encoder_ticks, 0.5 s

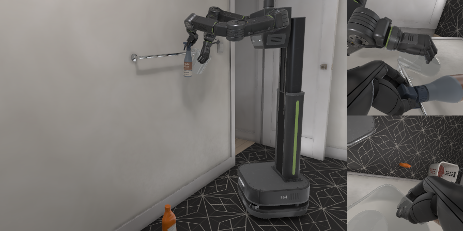R joints 114 23 -124 114 79 -61 -7, 478 -99 1109, 37 -63 -68, 8 76 -65, 0, tips 13 36 105, 17 46 105, 3 44 105, -10 39 102, -24 41 92. L joints 78 28 -65 81 -66 66 76, 572 -11 1227, 48 -50 -72, 71 71 -2, 15, tips 12 -26 104, 16 -53 105, 3 -53 104, -11 -53 102, -24 -51 92. Torso joints 873. Camera 726 1750 1222, -1 -97 -26, -100 3 -6
3350,2309,634,3348,2946,1350,1965,0,13,36,105,17,46,105,3,44,105,-10,39,102,-24,41,92,2934,2364,1310,2968,1301,2804,2915,15,12,-26,104,16,-53,105,3,-53,104,-11,-53,102,-24,-51,92,873

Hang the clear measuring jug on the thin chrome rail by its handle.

3339,2301,616,3345,2913,1355,1983,0,16,66,88,16,21,91,3,39,102,-9,36,100,-24,41,92,2935,2365,1311,2971,1302,2804,2916,0,13,-62,84,17,-31,95,4,-42,99,-10,-47,100,-23,-51,92,873
